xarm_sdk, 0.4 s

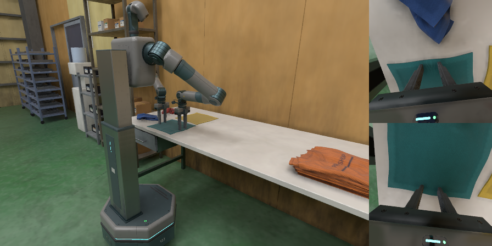R 363 -109 816, 0 0 -100, 100 6 0, 47. L 351 129 816, 0 0 -100, 100 5 0, 48. Base. Camera -738 -1289 1356, 66 69 -30, 72 -69 -1
right.set_servo_cartesian([363.4, -109.1, 815.6, -179.8, 0.3, 93.2])
right.set_gripper_position(309)
left.set_servo_cartesian([351.3, 128.9, 815.9, -179.9, -0.1, 92.8])
left.set_gripper_position(317)
base.move(0.0, 0.0, 0.0)

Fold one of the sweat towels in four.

right.set_servo_cartesian([363.3, -109.2, 813.8, -179.7, 0.2, 93.2])
right.set_gripper_position(286)
left.set_servo_cartesian([351.6, 128.9, 814.3, -179.8, -0.1, 92.8])
left.set_gripper_position(264)
